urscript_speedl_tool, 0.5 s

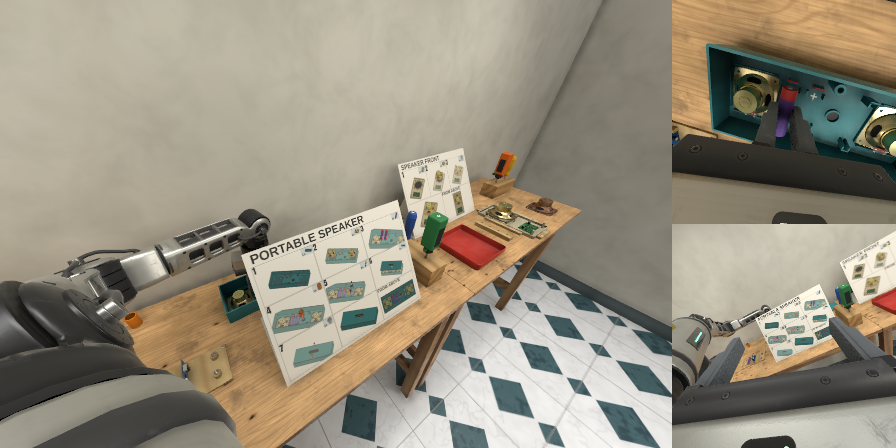R 327 157 -41, -51 7 86, 84 25 48, 110. L -234 517 440, -15 98 -8, 83 17 53, 17. Base. Head 34 34. Camera 560, 0 56 83, 100 0 0

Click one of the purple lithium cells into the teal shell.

speedl(in_tool([0.000, 0.000, 0.000, 0.00, 0.00, 0.00]), a=5) # right
rq_move(0) # right
speedl(in_tool([0.000, 0.003, 0.018, 0.00, 0.00, 0.00]), a=5) # left
rq_move(255) # left
set_base([0.000, 0.000, 0.000])
set_head([0.00, 0.00])
